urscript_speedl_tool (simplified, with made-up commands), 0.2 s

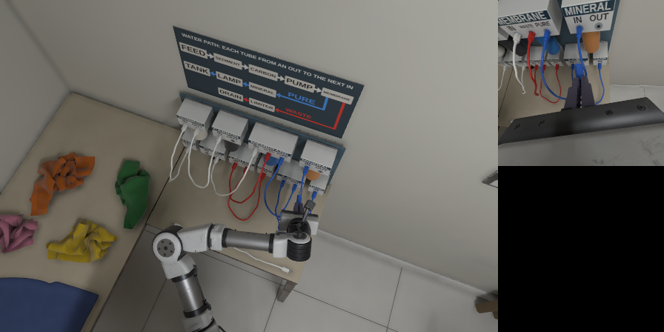R 150 1242 405, 10 68 72, 99 1 -15, 4. Base. Camera 1535, -1 91 40, 100 1 0

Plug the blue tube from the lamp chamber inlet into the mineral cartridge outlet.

speedl(in_tool([0.085, 0.132, 0.152, -0.42, -0.06, 0.39]), a=5)
rq_move(254)
set_base([0.000, 0.000, 0.00])
